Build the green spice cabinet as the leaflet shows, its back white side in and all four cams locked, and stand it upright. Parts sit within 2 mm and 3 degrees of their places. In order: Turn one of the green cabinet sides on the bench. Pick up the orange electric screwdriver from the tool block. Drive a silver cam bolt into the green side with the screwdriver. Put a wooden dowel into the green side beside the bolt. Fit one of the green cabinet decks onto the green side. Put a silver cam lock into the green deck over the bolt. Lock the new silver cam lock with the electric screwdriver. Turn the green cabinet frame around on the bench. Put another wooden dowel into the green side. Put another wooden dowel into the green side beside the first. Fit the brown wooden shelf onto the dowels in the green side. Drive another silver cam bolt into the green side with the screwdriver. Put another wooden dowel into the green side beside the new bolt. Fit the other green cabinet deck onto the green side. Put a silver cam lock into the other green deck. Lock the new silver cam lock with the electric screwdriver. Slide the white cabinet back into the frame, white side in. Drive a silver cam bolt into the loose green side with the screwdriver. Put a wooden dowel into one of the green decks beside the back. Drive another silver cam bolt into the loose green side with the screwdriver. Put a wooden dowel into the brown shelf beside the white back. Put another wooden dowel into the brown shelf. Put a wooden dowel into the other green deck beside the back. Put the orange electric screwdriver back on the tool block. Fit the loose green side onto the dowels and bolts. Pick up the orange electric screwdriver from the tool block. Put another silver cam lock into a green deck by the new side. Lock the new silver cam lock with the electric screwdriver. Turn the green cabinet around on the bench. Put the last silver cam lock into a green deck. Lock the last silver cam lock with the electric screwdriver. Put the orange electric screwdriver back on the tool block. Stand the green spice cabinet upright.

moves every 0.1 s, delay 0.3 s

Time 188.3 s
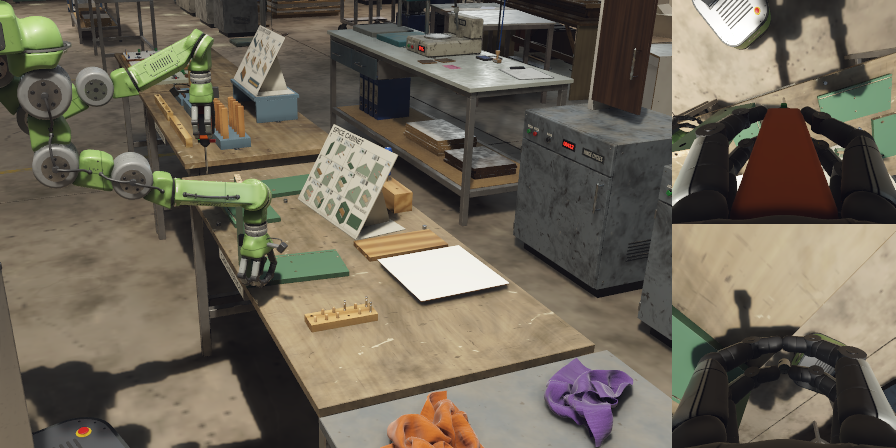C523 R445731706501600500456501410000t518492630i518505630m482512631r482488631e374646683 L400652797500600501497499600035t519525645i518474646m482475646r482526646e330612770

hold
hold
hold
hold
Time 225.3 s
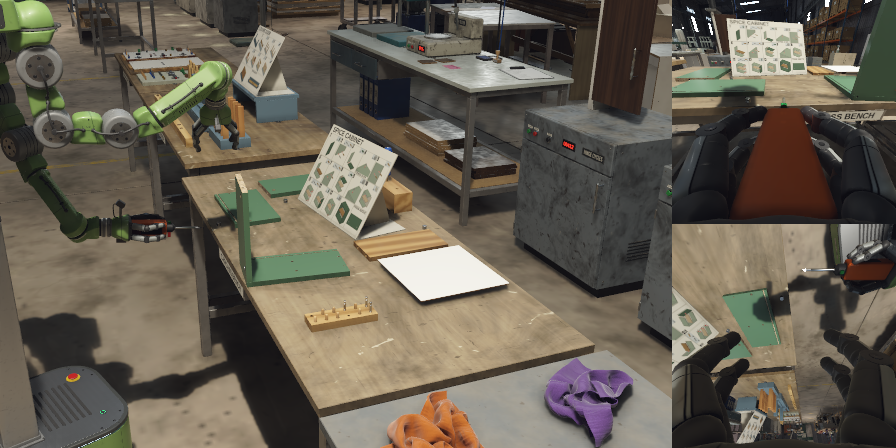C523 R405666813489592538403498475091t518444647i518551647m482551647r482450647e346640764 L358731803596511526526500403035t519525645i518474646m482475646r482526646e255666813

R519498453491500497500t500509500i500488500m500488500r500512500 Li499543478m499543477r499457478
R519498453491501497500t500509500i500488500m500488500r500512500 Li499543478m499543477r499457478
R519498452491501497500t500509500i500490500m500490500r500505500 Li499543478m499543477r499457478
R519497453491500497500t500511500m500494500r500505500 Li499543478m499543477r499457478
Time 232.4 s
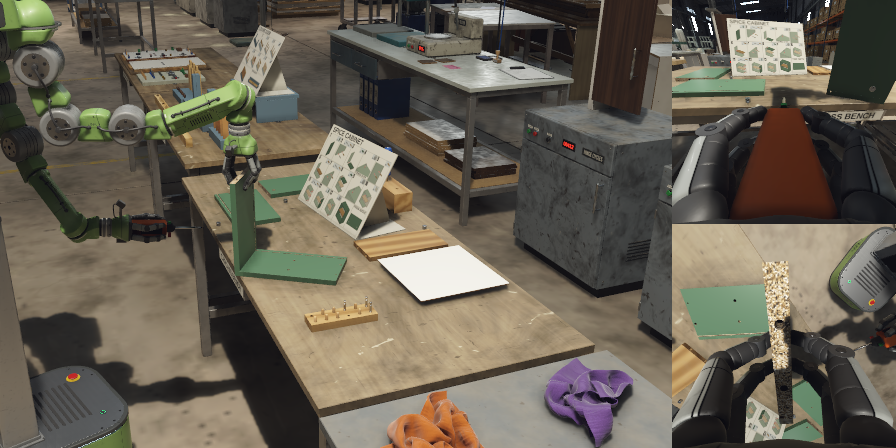C523 R429682767499600500404500527009t518486646i518511646m482512646r482487646e355635755 L358731803596511526526500403035t519525645i518474646m482475646r482526646e255666814

R507496519500519499500
R509496518500518499500
R510496517500518500500
R511496516500518500500
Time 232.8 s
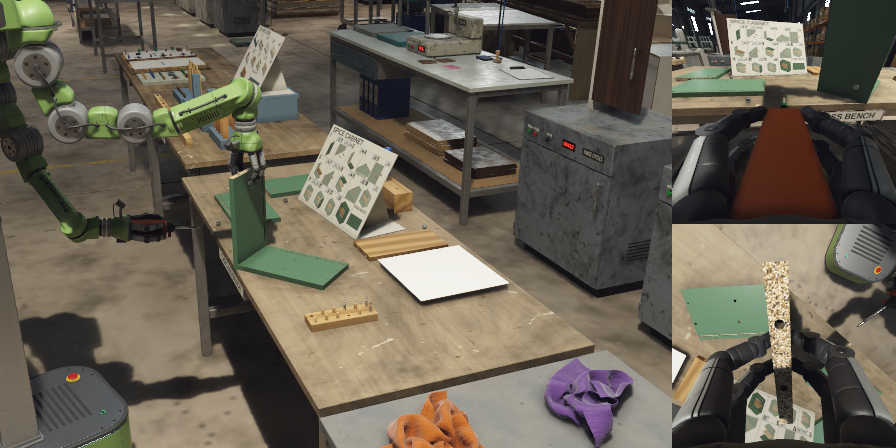C523 R432682777499600500414500552009t518486646i518511646m482512646r482487646e359634759 L358731803596512526526500403035t519525645i518474646m482475646r482526646e255666814

R512495515500518499500
R512495513500518499500
R513496512500518499500
R514496511500519499500
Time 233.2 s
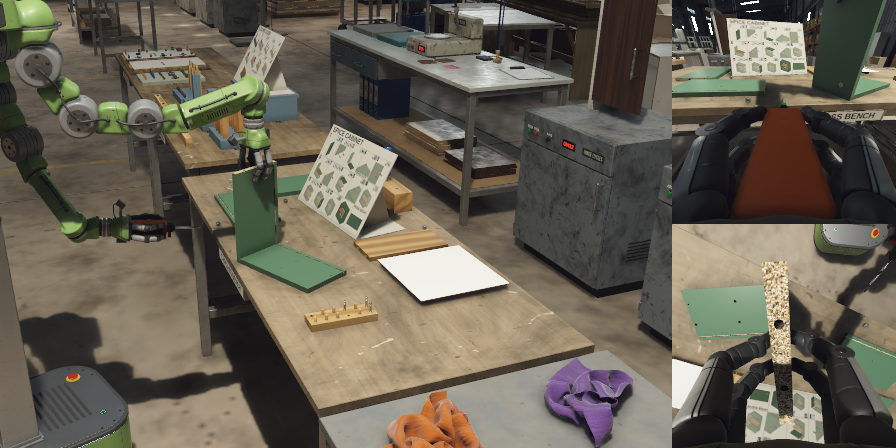C523 R438682784499600499431500572009t518486646i518511646m482512646r482487646e365632764 L358731803596512526526500403035t519525645i518474646m482475646r482526646e255666814

R514495510500518499500
R512496507501515500500
R508496505501511500500
R503495502500506499500
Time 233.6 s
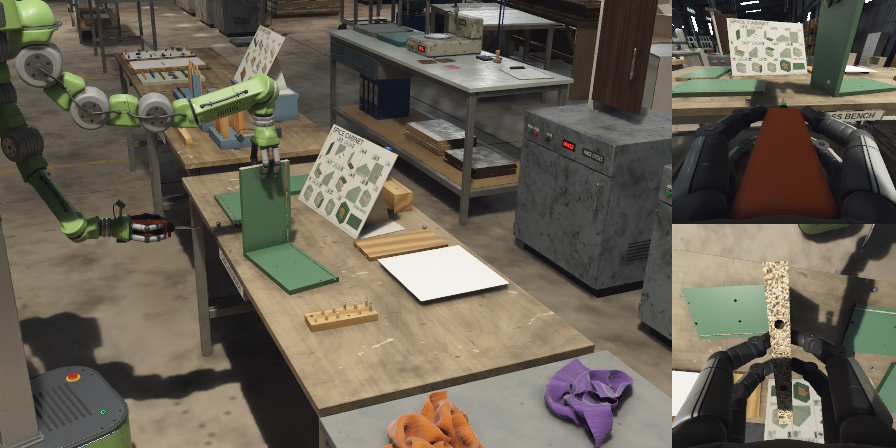C523 R445682790500600499453500588009t518486646i518511646m482512646r482487646e371628767 L358731803596512526526500403035t519525645i518474646m482475646r482526646e255666814

hold
hold
hold
Rt501529483m500458470
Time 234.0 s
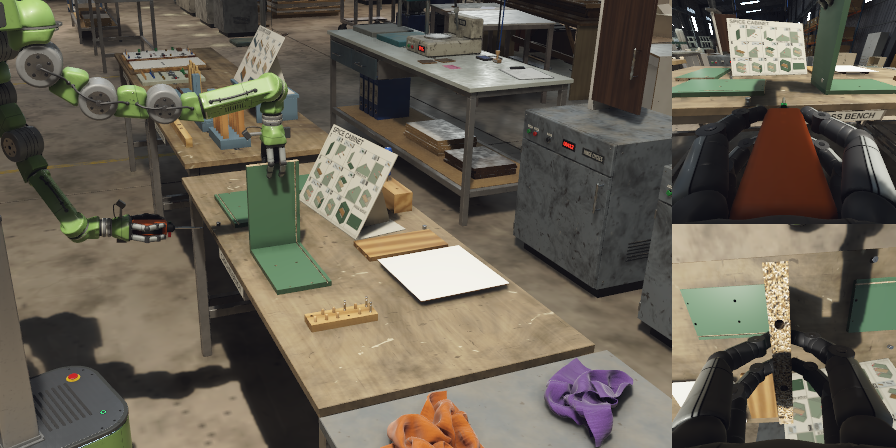C523 R450682792500600500468500595009t518486646i518511646m482512646r482487646e376623769 L359731803596512526526500403035t519525645i518474646m482475646r482526646e255666814

Rt500516493i500477488m500476488r500523489
Rt499500500i500499500m500499500r500501500
Rt500499500i500501500m500501500r500499500
Rt500499500i500501500m500501500
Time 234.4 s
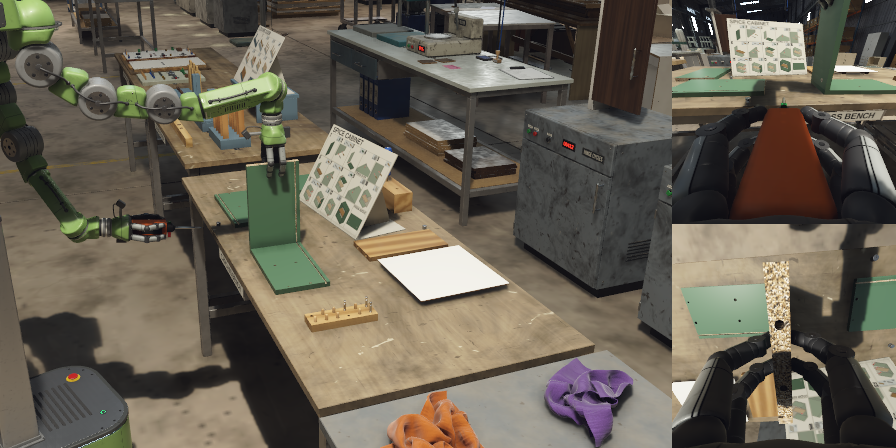C523 R450681792500600500468500595009t518486646i518511646m482512646r482487646e375624769 L358731803596511526526500403035t519525645i518474646m482475646r482526646e255666814

Rt500499499i500501499m500501499r500499499
Rt500498499i500501499m500501499r500498499
Rt500491500i500511499m500510499r500491500
Rt500490501i500512500m500512500r500490501
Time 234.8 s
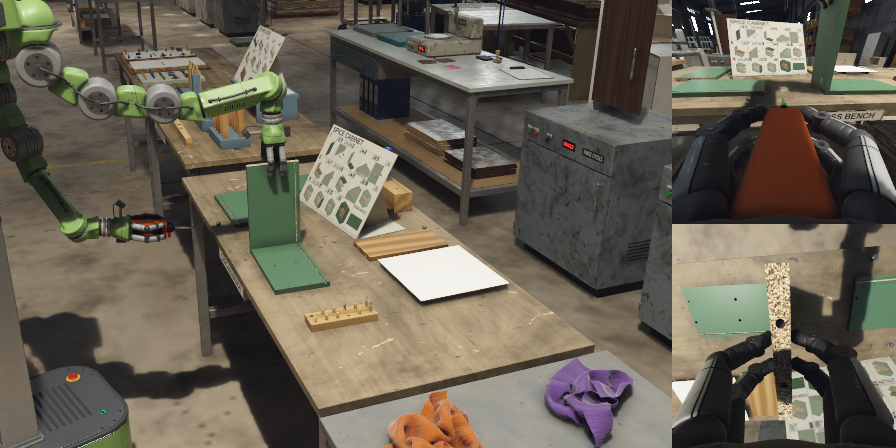C523 R450681792500600500468500595015t518484647i518514647m482515647r482484647e376623769 L358731803596511526526500403035t519525645i518474646m482475646r482526646e255666814

Rt500494500m500510500r500492500
Rt501498500m500504500
Rm500501500r500499500
hold
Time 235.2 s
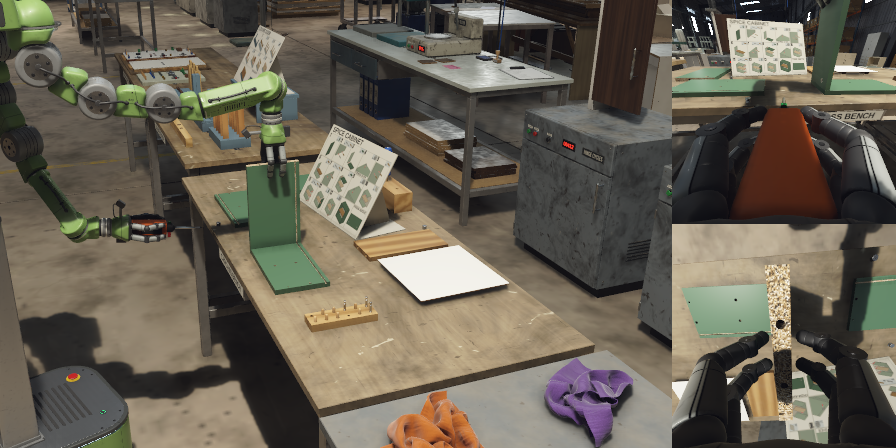C523 R450681792500600500468500595033t518475647i518523646m482524646r482476647e376623769 L358731803596511526526500403035t519525645i518474646m482475646r482526646e255666814

R498497500
R498492500
R498484500
R498476500
R497471500
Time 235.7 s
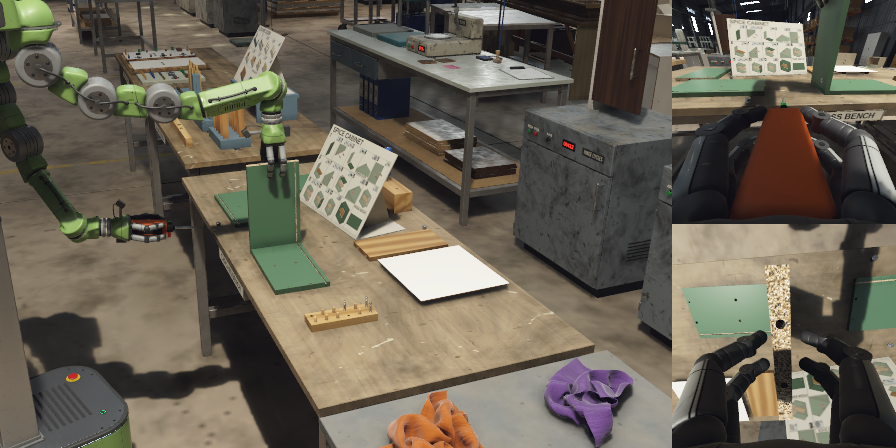C523 R450680792500600500468500595036t519474646i518526646m482526646r482474647e376623769 L358731803596511526526500403035t519525645i518474646m482475646r482526646e255666814

R497469500
R498474500
R498481500
R498489499
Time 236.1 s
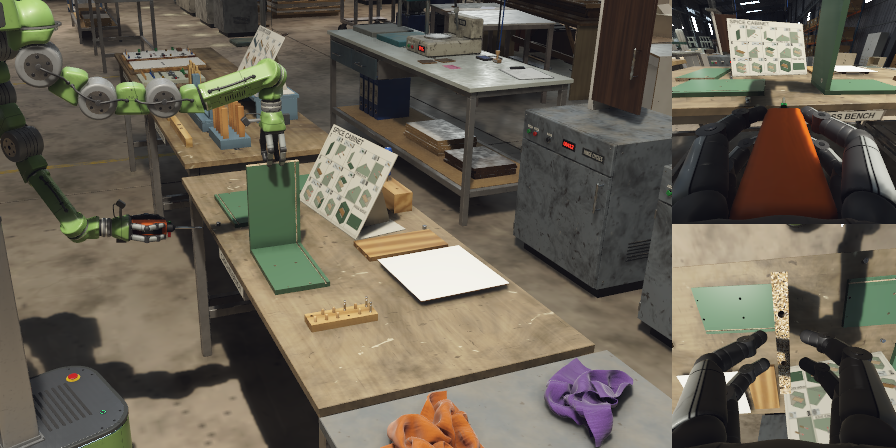C523 R450670792500600500469500595036t519474646i518526646m482526646r482474647e376619769 L358731803596511526526500403035t519525645i518474646m482475646r482526646e255666814

hold
hold
hold
hold
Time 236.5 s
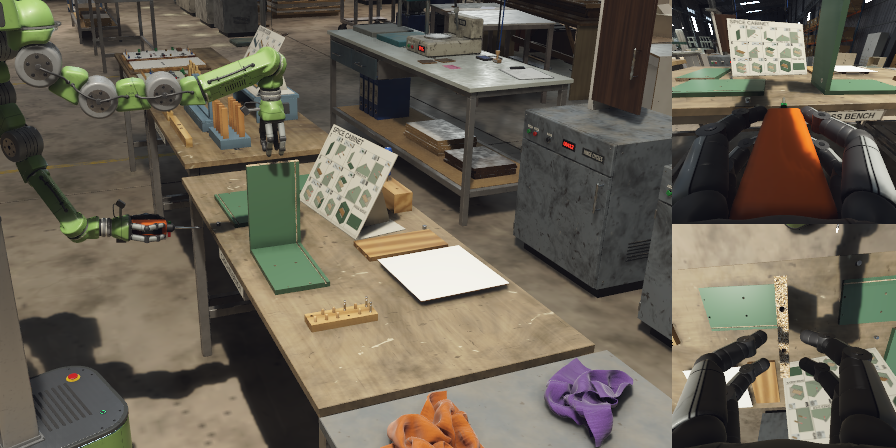C523 R450663792500600500468500595036t519474646i518526646m482526646r482474647e377615769 L358731803596511526526500403035t519525645i518474646m482475646r482526646e255666814

hold
R497499500
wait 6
L495497504498496499500
L492496509496492497500
L486493517493484495500
L481491525490477493500
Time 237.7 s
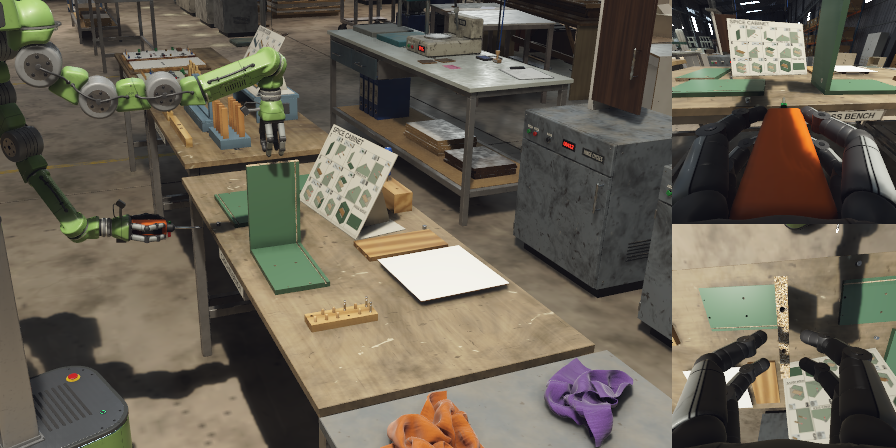C523 R450664792500600500468500595036t519474646i518526646m482526646r482474647e377615769 L358731804596511526527500404035t519525645i518474646m482475646r482526646e255666814

L478490528489474492500
L477489529489473492500
L478489529489473492500
L478489529489473491500
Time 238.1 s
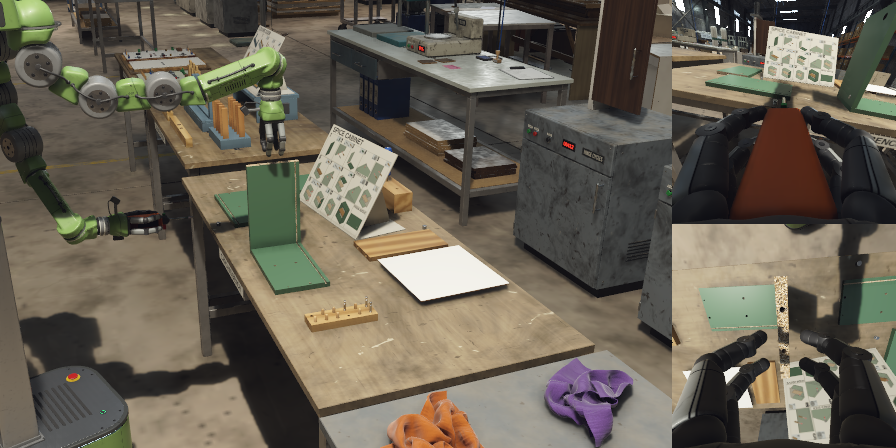C523 R450663792500600500468500595036t519474646i518526646m482526646r482474647e377615769 L352728813586508550550486415035t519525645i518474646m482475646r482526646e255666812

L477489529490472490500
L477488529490472490500
L476488530490472490500
L476488530491473490500
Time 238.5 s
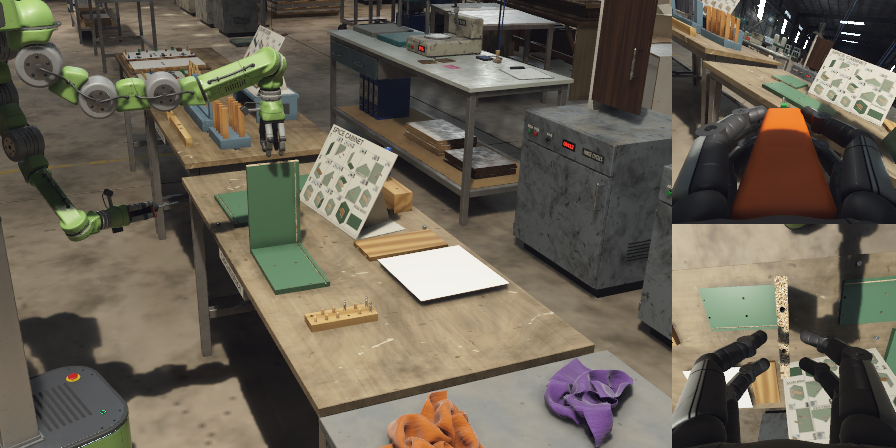C523 R450664792500600500468500595036t519474646i518526646m482526646r482474647e377615769 L342724826562510578576465445035t519525645i518474646m482475646r482526646e257665810

L476488530491473489500
L475488530492472488500
L475488530492472488500
R498499500 L475488529492473488500
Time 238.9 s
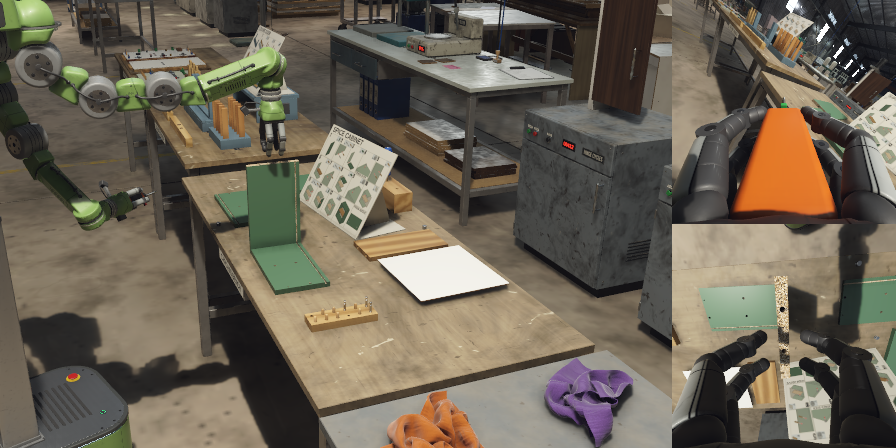C523 R450664792500600500468500595036t519474646i518526646m482526646r482474647e377615769 L331720840528516595584448484035t519525645i518474646m482475646r482526646e260663811

L473488529493473488500
L472487530494473488500
L472487530494473487500
L471487529494473487500
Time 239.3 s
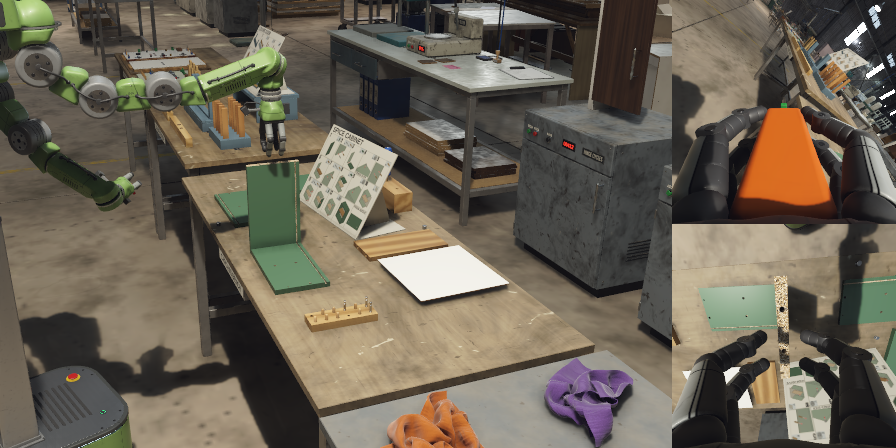C523 R450664792500600500468500595036t519474646i518526646m482526646r482474647e377615769 L319715853492527596571434525035t519525645i518474646m482475646r482526646e261660814

L470487529495473487500
L469487530495473486500
L468487529495474486500
L466487529496474486500
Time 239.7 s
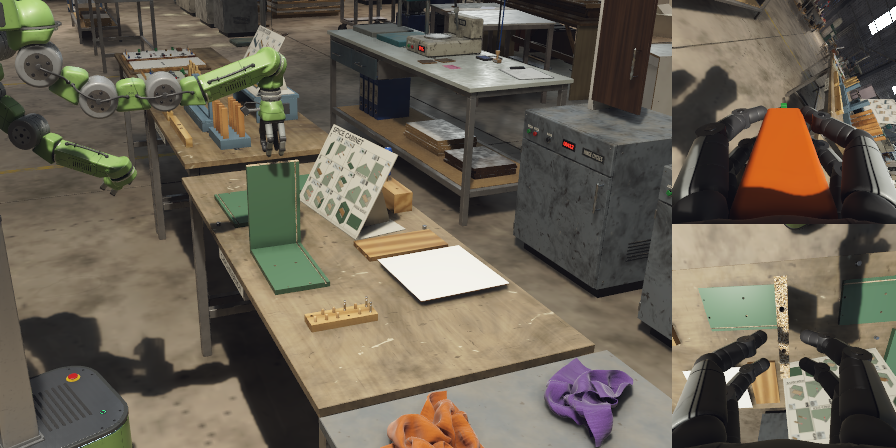C523 R450664792500600500468500595036t519474646i518526646m482526646r482474647e377615769 L307711865462541583541427555035t519525645i518474646m482475646r482526646e259658820

L465486528497473486500
L465486528497474486500
L465487527497475486500
L464487526498476487500
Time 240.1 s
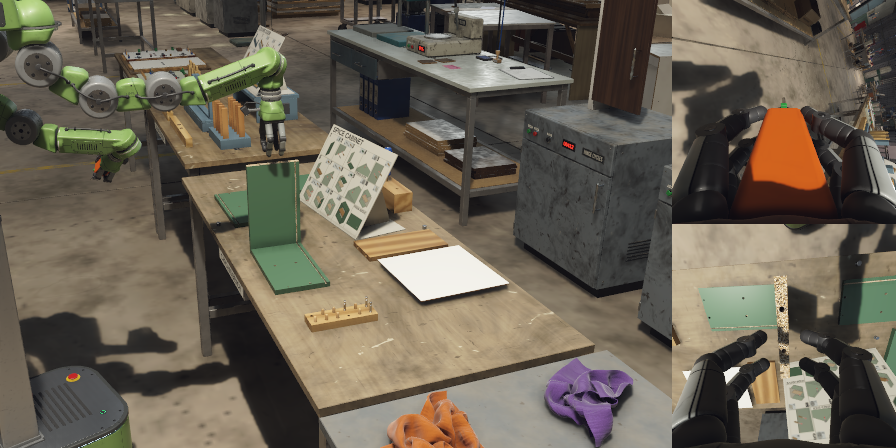C523 R450664792500600500468500595036t519474646i518526646m482526646r482474647e377615769 L293706877443557560500428569035t519525645i518474646m482475646r482526646e254656824

L464487525499477487500
L464488524499477487500
L464488523500478487500
L464488522500479487500
